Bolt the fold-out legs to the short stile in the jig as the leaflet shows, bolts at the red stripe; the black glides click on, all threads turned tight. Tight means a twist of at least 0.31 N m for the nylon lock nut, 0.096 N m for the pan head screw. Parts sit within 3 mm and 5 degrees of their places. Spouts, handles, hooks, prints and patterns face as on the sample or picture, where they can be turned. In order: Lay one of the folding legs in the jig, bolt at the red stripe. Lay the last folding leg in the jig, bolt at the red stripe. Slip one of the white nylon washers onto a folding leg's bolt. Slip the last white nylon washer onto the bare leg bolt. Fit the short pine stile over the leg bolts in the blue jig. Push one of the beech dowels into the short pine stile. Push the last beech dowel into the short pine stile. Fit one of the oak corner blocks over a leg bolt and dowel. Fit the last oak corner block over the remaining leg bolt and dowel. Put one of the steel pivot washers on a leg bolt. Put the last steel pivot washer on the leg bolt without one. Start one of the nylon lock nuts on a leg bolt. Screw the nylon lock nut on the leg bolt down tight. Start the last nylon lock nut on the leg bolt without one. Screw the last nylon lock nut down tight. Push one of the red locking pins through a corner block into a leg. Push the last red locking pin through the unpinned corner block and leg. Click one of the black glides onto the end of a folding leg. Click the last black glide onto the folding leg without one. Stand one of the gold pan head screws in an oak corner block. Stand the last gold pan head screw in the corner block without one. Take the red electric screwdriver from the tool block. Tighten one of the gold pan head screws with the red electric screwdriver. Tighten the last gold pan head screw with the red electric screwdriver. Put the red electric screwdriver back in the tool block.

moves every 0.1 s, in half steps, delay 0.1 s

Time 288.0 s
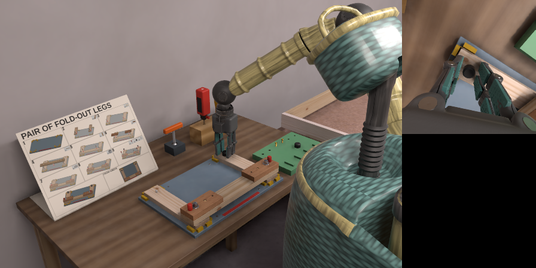C528 R515704607499600500586501448034e614582578

hold
R500484498
R506468499
R534458506500492500500
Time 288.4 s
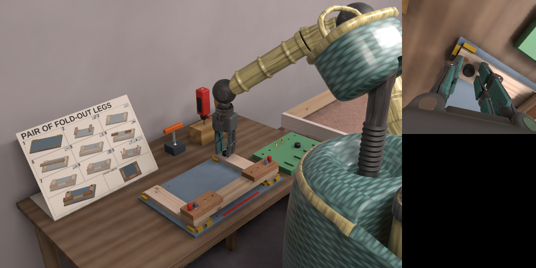C528 R515701607499600500586501448034e616581577

R565462513500484500503
R592472519500480500500
R606484520500478498500
R608490521500476498500
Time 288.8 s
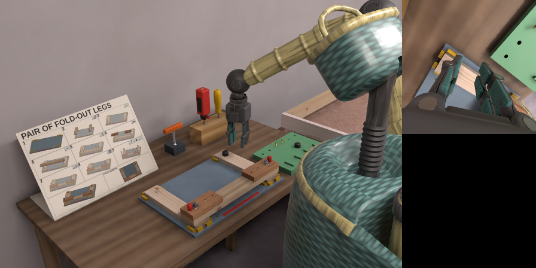C528 R533695611499600500592501460037e635579576

R608494521498474498500
R612498521498476498500
R610500521500476500500
R608502521500476500500
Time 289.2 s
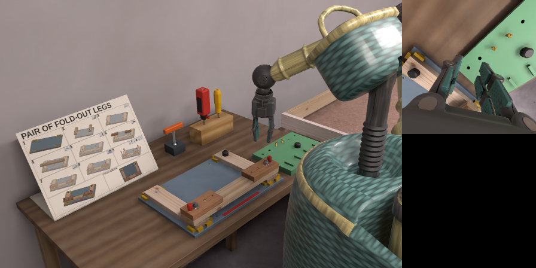C528 R557694616499600500598501478037e658583575

R608504521500476498500
R606510520500476498500
R596514518500478498500
R571520514500486498500
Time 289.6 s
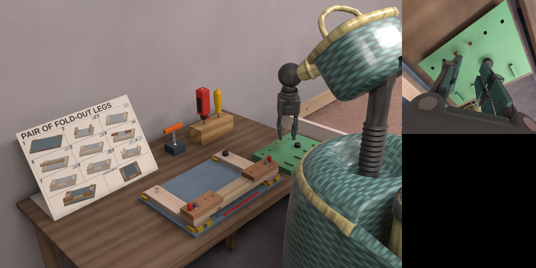C528 R579696621499600500600501495037e680591571

R541524509500494498500
R518516504
hold
hold
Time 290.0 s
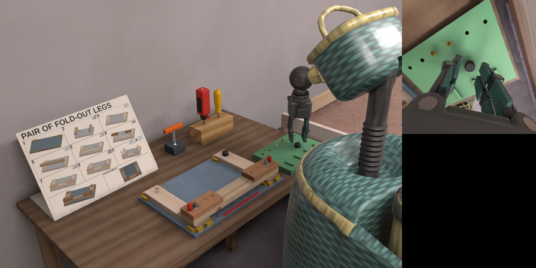C528 R585699622500600500600500498037e684594570

hold
R498500500
hold
R500508500
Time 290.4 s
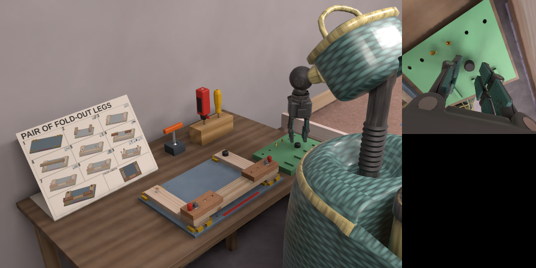C528 R585699622500600500600500498037e684593570

R500522500502500498500
R500530500
R500526500
R500518500
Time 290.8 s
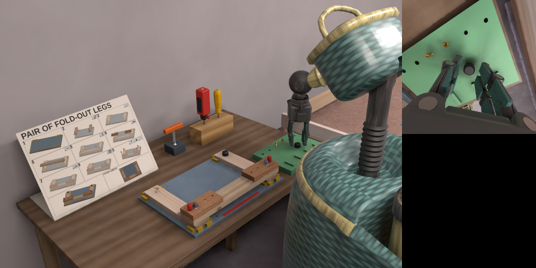C528 R585704622501600501600500498037e682595572

R500510498
R500506498
hold
hold
